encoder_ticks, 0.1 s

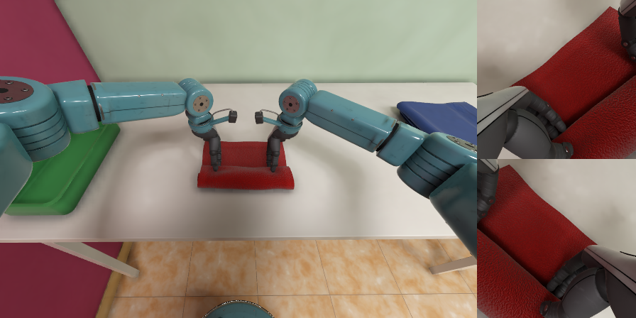R joints 80 23 -74 77 71 -88 53, 531 -104 831, -57 9 -81, 82 0 -58, 17, tips 15 31 124, 21 62 126, 4 64 125. L joints 99 17 -106 72 95 -70 57, 534 69 831, -58 -8 -81, -82 0 58, 18, tips 16 -30 124, 21 -62 125, 4 -64 125. Torso joints 242. Base. Head 0 50. Camera 172 0 1291, 64 0 -77, 0 -100 0
2960,2313,1204,2922,2858,1044,2654,17,15,31,124,21,62,126,4,64,125,3179,2242,839,2869,3128,1257,2698,18,16,-30,124,21,-62,125,4,-64,125,242,0,0,2048,2047,2617

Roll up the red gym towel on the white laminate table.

2961,2304,1202,2906,2866,1032,2648,9,15,35,124,21,56,126,4,59,125,3171,2236,842,2852,3140,1246,2685,10,15,-33,124,21,-57,125,4,-59,125,242,0,0,2048,2047,2617
